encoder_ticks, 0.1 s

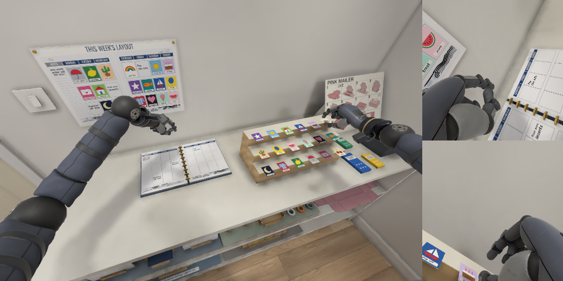R joints 19 76 -20 74 -34 19 109, 621 -575 210, 66 9 -74, 74 10 67, 8, tips 15 30 124, 16 62 125, 6 43 74, -10 40 66, -22 39 59. L joints 59 22 -44 85 46 -79 13, 652 94 170, 1 -1 -100, -88 47 -1, 0, tips 33 -78 95, 29 -110 122, 6 -41 64, -10 -37 59, -22 -38 54. Torso joints 668. Base. Head -9 42. Camera 133 -13 606, 73 -11 -67, -15 -99 0
2265,2911,1817,2894,1655,2268,3292,8,15,30,124,16,62,125,6,43,74,-10,40,66,-22,39,59,2714,2301,1551,3014,2567,1149,2198,0,33,-78,95,29,-110,122,6,-41,64,-10,-37,59,-22,-38,54,668,0,0,2048,1947,2527

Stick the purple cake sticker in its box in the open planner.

2218,2908,1855,2900,1680,2268,3262,9,15,29,124,15,64,125,6,43,74,-10,40,67,-22,39,60,2724,2228,1524,2898,2558,1222,2135,0,32,-78,95,29,-110,121,6,-41,64,-10,-37,59,-22,-38,55,668,0,0,2048,1947,2527
